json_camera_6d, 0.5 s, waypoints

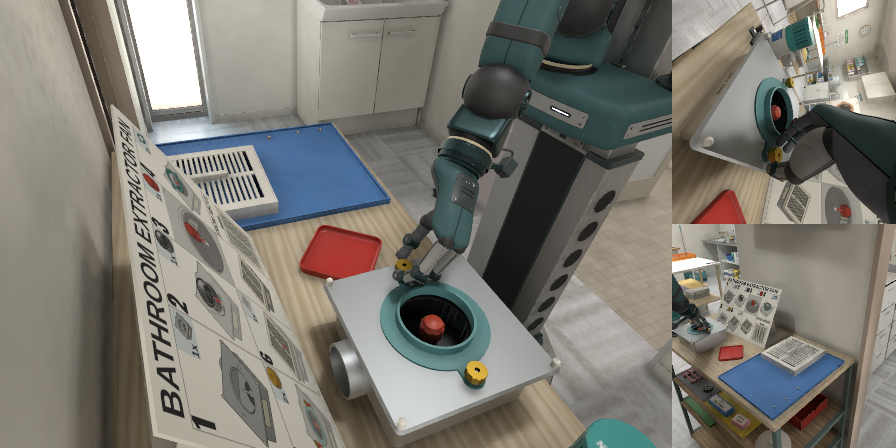R 92 52 558, -55 63 55, -3 64 -76, 27, tips 15 26 124, 21 68 125, 4 67 125. Base. Camera 496, 5 -77 -64
{"arm": {"position": [0.092, 0.052, 0.558], "rotation": [0.835, 0.434, 0.337, -0.027, 0.645, -0.764], "gripper": 0.027, "thumb": [0.015, 0.026, 0.124], "index": [0.021, 0.068, 0.125], "middle": [0.004, 0.067, 0.125]}, "base": [0.000, 0.000, 0.000]}

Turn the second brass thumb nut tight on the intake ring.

{"arm": {"position": [0.094, 0.051, 0.558], "rotation": [0.691, 0.446, 0.569, 0.150, 0.681, -0.716], "gripper": 0.026, "thumb": [0.014, 0.026, 0.124], "index": [0.021, 0.068, 0.125], "middle": [0.004, 0.067, 0.125]}, "base": [0.000, 0.000, 0.000]}
